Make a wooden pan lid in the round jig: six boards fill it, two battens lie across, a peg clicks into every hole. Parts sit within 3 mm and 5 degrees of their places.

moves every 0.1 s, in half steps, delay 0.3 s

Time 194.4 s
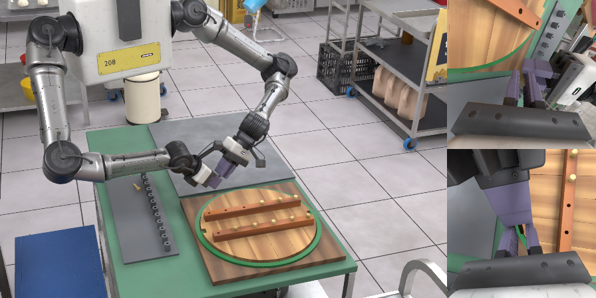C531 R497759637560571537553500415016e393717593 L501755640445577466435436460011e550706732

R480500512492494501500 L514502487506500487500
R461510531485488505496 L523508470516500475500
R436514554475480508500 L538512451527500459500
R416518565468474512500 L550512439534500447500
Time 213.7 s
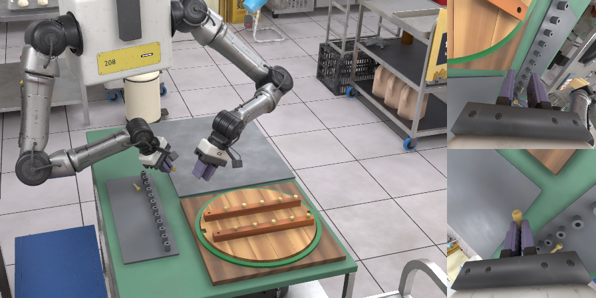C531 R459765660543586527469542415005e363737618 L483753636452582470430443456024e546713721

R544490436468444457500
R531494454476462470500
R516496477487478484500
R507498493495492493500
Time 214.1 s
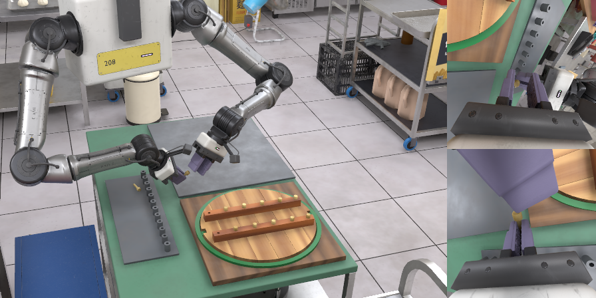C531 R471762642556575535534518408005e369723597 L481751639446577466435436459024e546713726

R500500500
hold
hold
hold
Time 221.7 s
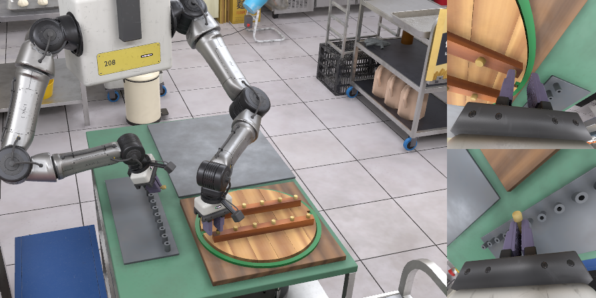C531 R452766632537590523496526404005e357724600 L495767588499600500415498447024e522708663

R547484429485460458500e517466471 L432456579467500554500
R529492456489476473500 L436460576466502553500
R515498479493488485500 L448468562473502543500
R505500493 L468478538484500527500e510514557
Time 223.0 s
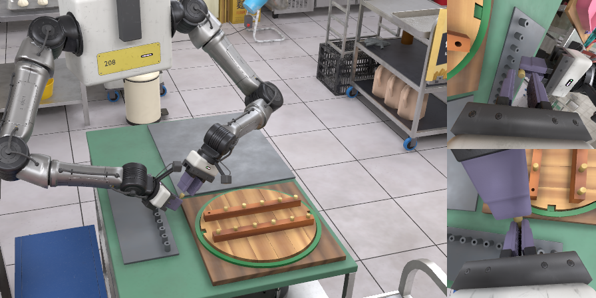C531 R469761608560571537553500415005e362709585 L475751612445576466435435460024e536720701

L500502500
L500502500
hold
hold
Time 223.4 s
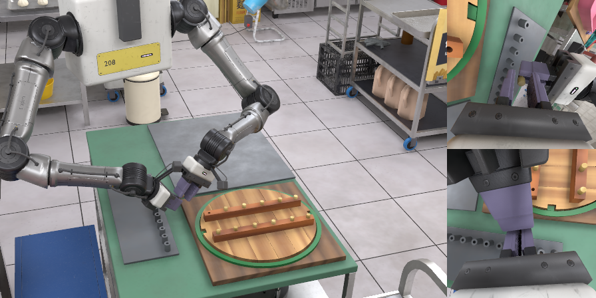C531 R469761608560571537553500415005e362709585 L472755610445576466435435460023e533722699

hold
hold
R500500500500500500514
hold
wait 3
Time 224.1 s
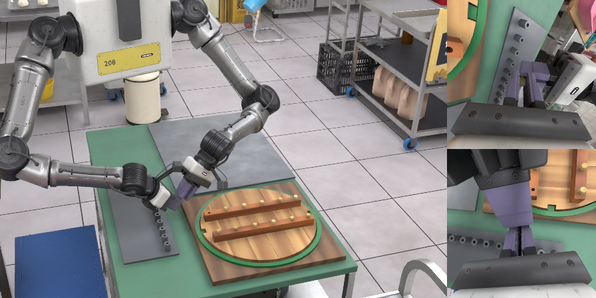C531 R469761608560571537553500415005e362709585 L472755610445576466435435460011e533722699

hold
R493492495 L502494502
R480476487 L509486507
R475470484 L511484506
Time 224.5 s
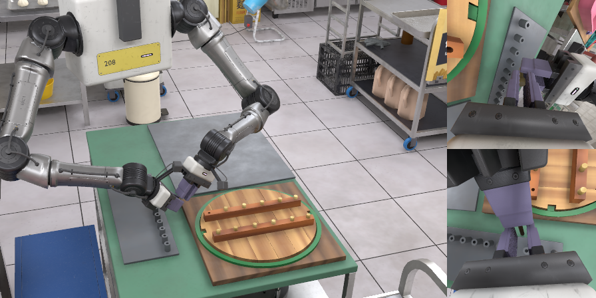C531 R469761608560571537553500415019e362709585 L472755610445576466435435460011e533722699

R482478489 L509490505
R486486488497500505500 L509496503503500495500
R480488481492500514500 L514500502508500486500
R463484464484500525540 L527506501516500473500
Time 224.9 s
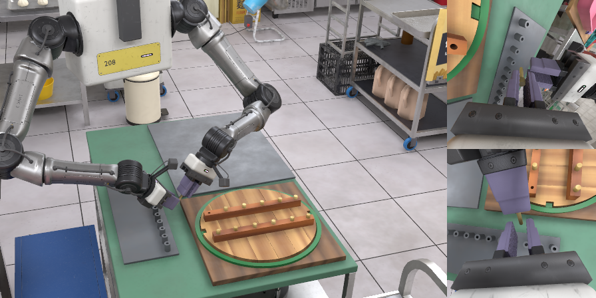C531 R466757606560571537553500415019e358707584 L473753611445576466435435460011e535721700

R442474445475500541500 L543512503525500459500
R427466429468500552500 L556512505532500450500
R420460423466500559500 L562510504535500443500
R425462428467500556500e511430468 L556514505532500448500
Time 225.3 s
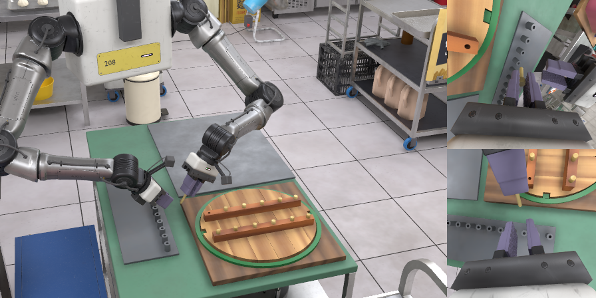C531 R461754601553578533553500415019e356702581 L477753612453584471429445456011e536719697

R432466437470500548500 L543518505526500461500
R452474456480498534500 L525520504516500477500
R474486476489498520500 L511518502508500488500
R490496492495500509500 L502512502
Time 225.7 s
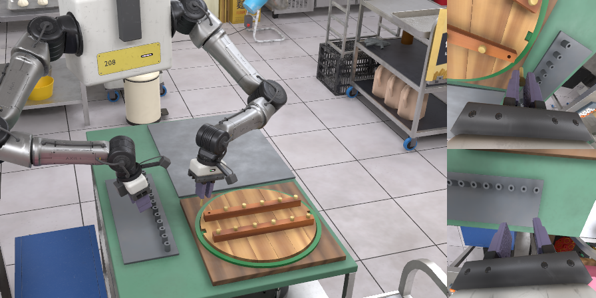C531 R444746586517598511553500415044e356687574 L489756612489599493416487448011e537712685

hold
hold
hold
L500506500
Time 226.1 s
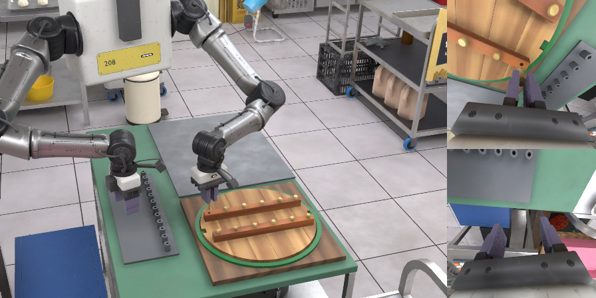C531 R437742579501600500553500415059e357682572 L492760613500600501415501447011e536711682

L500512500
L500518500498500502500
L500520500
L500524500
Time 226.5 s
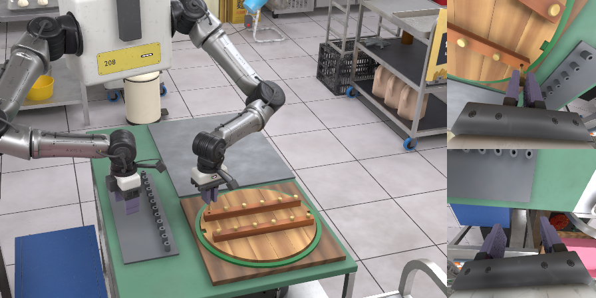C531 R438742580500600500553500415059e357682572 L492761613500600501415500447011e536711682

L498526500
L500522500
L500518500
Le500498498
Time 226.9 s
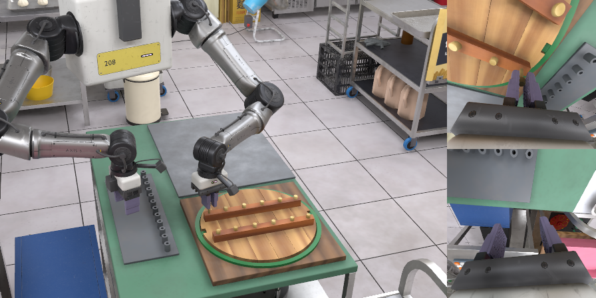C531 R438742580500600500553500415059e357682572 L492765613499600500415499447011e535713683

L500506500
hold
hold
L500504500500500500513
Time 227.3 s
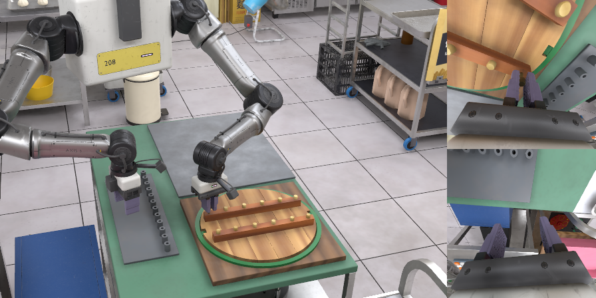C531 R438742580500600500553500415059e357682572 L492768613499600500415499447011e534713683

hold
hold
hold
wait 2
L498492498
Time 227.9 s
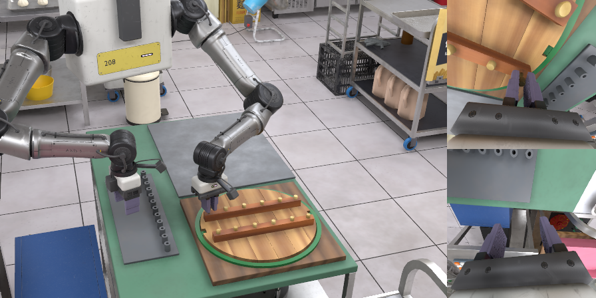C531 R438742580500600500553500415059e357682572 L492768613499600500415499447016e534713683

L498480498
L491478493
L482488489
L480504487
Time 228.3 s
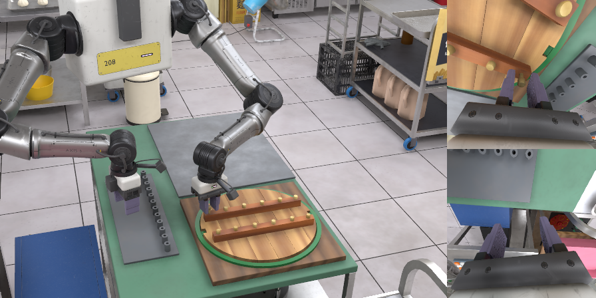C531 R438742580500600500553500415059e357682572 L492768613499600500415499447024e534713683

L489518494
L498528500
L501538504
L498534502500500500500
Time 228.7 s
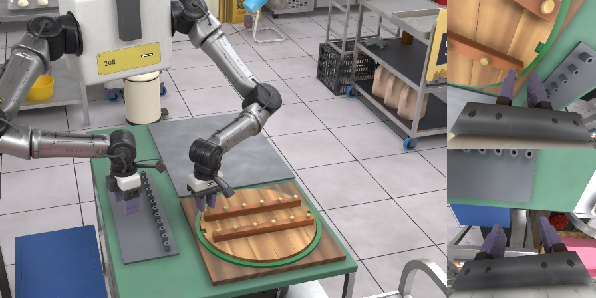C531 R437742579500600500553500415059e357682572 L489765611499600500415499447024e532713680

L498522502
L498500502
L498466502
L500440502
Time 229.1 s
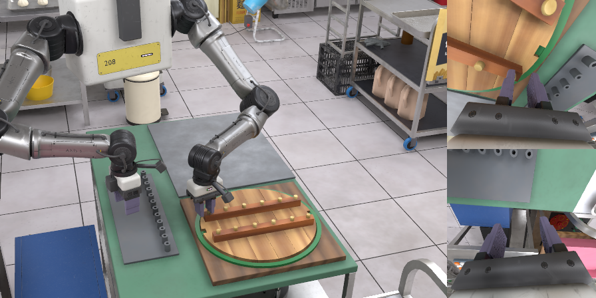C531 R438742580500600500553500415059e357682572 L489769610500600500415500447024e531714680

L502440500
L500462500
L498484500
L500496500
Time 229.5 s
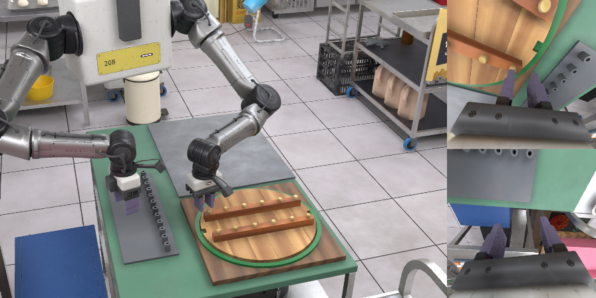C531 R437742580500600500553500415059e357682572 L489763611500600500415500447024e533712680

hold
hold
L500476500500500500540e509486494
L500448500500500500540e514476489
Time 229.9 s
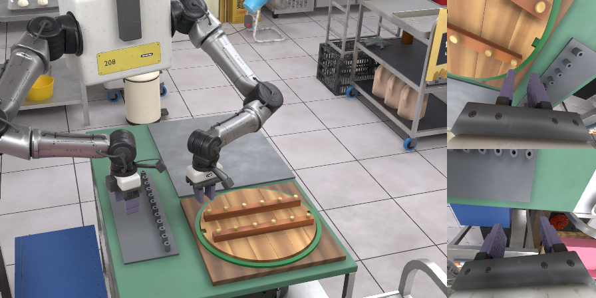C531 R438742580500600500553500415059e357682572 L489758611499600500415499447024e534711679

L502432500500500500540
L500434500500500500540
L500458500500500500540
L500486500500500500532
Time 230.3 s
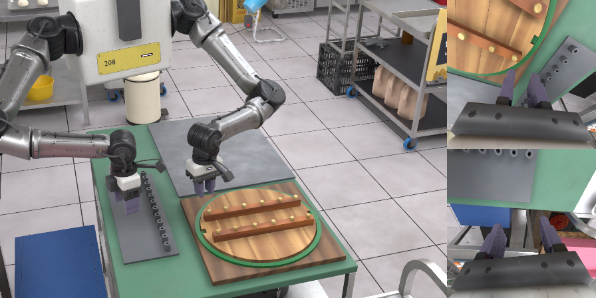C531 R438742580500600500553500415059e357682572 L489750611499600500415499447024e535708678

hold
hold
hold
hold
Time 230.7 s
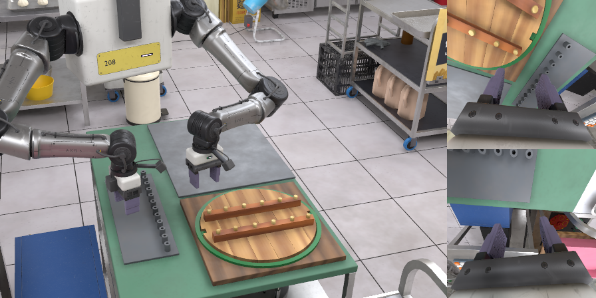C531 R438742580500600500553500415059e357682572 L489743611499600500415499447060e537705677

hold
hold
hold
hold
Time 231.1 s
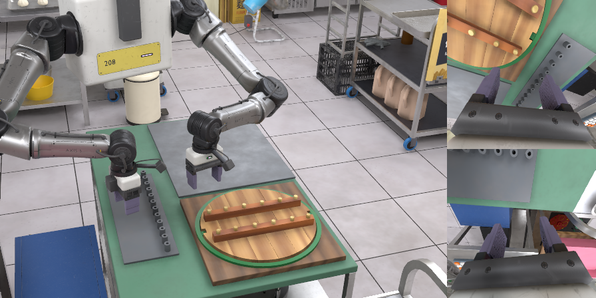C531 R437742580500600500553500415059e357682572 L489743611499600500415499447069e537705677

hold
hold
hold
hold
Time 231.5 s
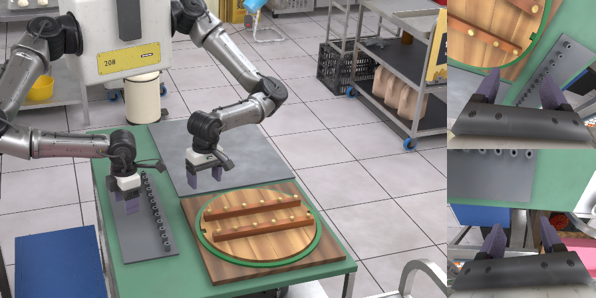C531 R438742580500600500553500415059e357682572 L489743611499600500415499447069e537705677

done
